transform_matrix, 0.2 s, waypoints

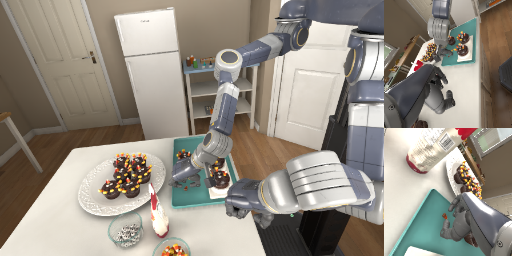R 543 120 16, -1 -24 -97, 100 -7 0, 14, tips 17 25 106, 18 66 107, 7 44 74, -10 40 66, -21 39 59. L 391 354 147, 1 0 -100, -58 81 0, 9, tips 18 -30 106, 18 -65 108, 7 -43 74, -10 -40 66, -22 -39 59. Base. Camera 495 651 575, 1 -86 -52, -99 5 -10
right matrix: 0.070 0.997 -0.015 0.543 0.968 -0.072 -0.241 0.120 -0.242 0.002 -0.970 0.016; gripper: 0.014; thumb: 0.017 0.025 0.106; index: 0.018 0.066 0.107; middle: 0.007 0.044 0.074; ring: -0.010 0.040 0.066; little: -0.021 0.039 0.059
left matrix: -0.814 -0.581 0.006 0.391 -0.581 0.814 0.000 0.354 -0.005 -0.004 -1.000 0.147; gripper: 0.009; thumb: 0.018 -0.030 0.106; index: 0.018 -0.065 0.108; middle: 0.007 -0.043 0.074; ring: -0.010 -0.040 0.066; little: -0.022 -0.039 0.059
base: 0.000 0.000 0.000

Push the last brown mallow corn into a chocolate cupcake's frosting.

right matrix: 0.070 0.997 -0.014 0.544 0.968 -0.071 -0.241 0.120 -0.242 0.003 -0.970 0.013; gripper: 0.013; thumb: 0.017 0.027 0.106; index: 0.017 0.065 0.107; middle: 0.006 0.044 0.074; ring: -0.010 0.040 0.067; little: -0.021 0.039 0.060
left matrix: -0.814 -0.581 0.006 0.391 -0.581 0.814 0.000 0.353 -0.005 -0.003 -1.000 0.147; index: 0.017 -0.064 0.108; little: -0.021 -0.039 0.059
